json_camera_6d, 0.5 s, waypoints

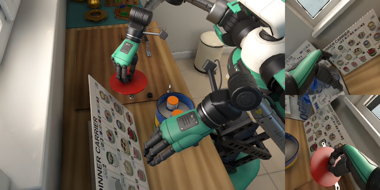R -53 -66 848, -1 68 73, -57 60 -56, 16, tips 15 31 124, 23 64 125, 6 61 125, -10 43 56, -22 42 51. L 71 123 548, -2 67 74, 98 -12 14, 96, tips 15 12 123, 21 -106 124, 4 -106 125, -13 -107 122, -28 -104 102. Base. Camera 802, 2 -67 -74
{"right": {"position": [-0.053, -0.066, 0.848], "rotation": [0.824, 0.422, -0.379, -0.567, 0.601, -0.563], "gripper": 0.016, "thumb": [0.015, 0.031, 0.124], "index": [0.023, 0.064, 0.125], "middle": [0.006, 0.061, 0.125], "ring": [-0.010, 0.043, 0.056], "little": [-0.022, 0.042, 0.051]}, "left": {"position": [0.071, 0.123, 0.548], "rotation": [-0.178, -0.732, 0.658, 0.984, -0.117, 0.136], "gripper": 0.096, "thumb": [0.015, 0.012, 0.123], "index": [0.021, -0.106, 0.124], "middle": [0.004, -0.106, 0.125], "ring": [-0.013, -0.107, 0.122], "little": [-0.028, -0.104, 0.102]}, "base": [0.000, 0.000, 0.000]}

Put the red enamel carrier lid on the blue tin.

{"right": {"position": [-0.045, -0.054, 0.824], "rotation": [0.819, 0.427, -0.383, -0.574, 0.597, -0.561], "gripper": 0.001, "thumb": [0.016, 0.040, 0.121], "index": [0.023, 0.058, 0.123], "middle": [0.006, 0.057, 0.123], "ring": [-0.011, 0.042, 0.056], "little": [-0.022, 0.042, 0.051]}, "left": {"position": [0.071, 0.123, 0.548], "rotation": [-0.178, -0.732, 0.658, 0.984, -0.116, 0.137], "gripper": 0.096, "thumb": [0.015, 0.012, 0.123], "index": [0.021, -0.106, 0.124], "middle": [0.004, -0.106, 0.125], "ring": [-0.013, -0.107, 0.122], "little": [-0.028, -0.104, 0.102]}, "base": [0.000, 0.000, 0.000]}
